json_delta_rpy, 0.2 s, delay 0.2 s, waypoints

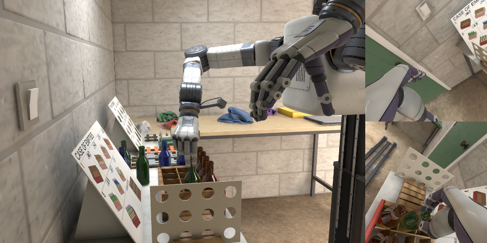R 441 -22 166, 1 0 -100, 26 97 1, 15, tips 15 32 124, 24 62 125, 7 62 126, -10 43 56, -22 41 51. L 349 430 390, 0 0 -100, -100 0 0, 96, tips 15 12 123, 21 -106 124, 4 -106 125, -13 -107 122, -28 -104 102. Base. Camera 580 895 467, -12 -97 -19, -99 13 -2

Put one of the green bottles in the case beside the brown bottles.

{"right": {"position": {"x": 0.8, "y": 0.1, "z": -11.1}, "rotation": {"roll": 0.7, "pitch": 0.3, "yaw": 0.0}, "grip": 0.17, "thumb": {"thumb_x": 0.0, "thumb_y": -2.2, "thumb_z": 0.0}, "index": {"index_x": 0.1, "index_y": 2.1, "index_z": 0.1}, "middle": {"middle_x": -0.2, "middle_y": 2.1, "middle_z": 0.0}, "ring": {"ring_x": -0.2, "ring_y": 0.4, "ring_z": -0.3}, "little": {"little_x": 0.5, "little_y": 0.0, "little_z": 0.0}}, "left": {"position": {"x": -0.2, "y": -0.1, "z": 0.1}}, "base": {"forward": 0.0, "left": 0.1, "turn_left": 0.0}}
